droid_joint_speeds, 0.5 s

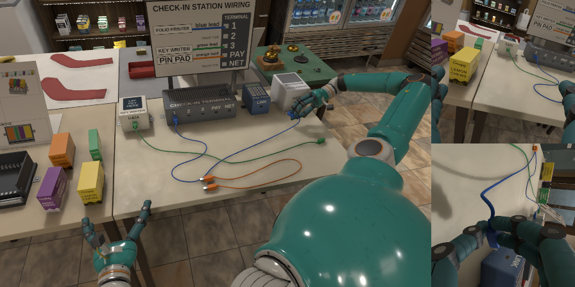R joints 95 116 -99 86 2 74 63, 444 -446 71, 32 84 -43, 8 43 90, 4, tips 0 -24 150, 12 -5 137, -12 -1 140. L joints -8 53 46 141 -90 32 -92, 433 330 139, 87 -48 -11, -45 -87 21, 126, tips 0 75 145, 12 -74 147, -12 -74 147. Torso joints 372. Base. Camera 7 422 721, 53 -52 -67, -68 -73 3

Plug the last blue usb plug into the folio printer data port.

[-0.09, 0.21, -0.21, 0.09, 0.53, -0.26, -0.16, 1.00, 0.000, 0.000, 0.000, 0.000, 0.000, 0.000, 0.000, 0.000, 0.000, 0.00, 0.00, 0.00, 0.00, 0.00, 0.00, 0.00, 0.00, 0.000, 0.000, 0.000, 0.000, 0.000, 0.000, 0.000, 0.000, 0.000, 0.000, 0.000, 0.000, 0.000]
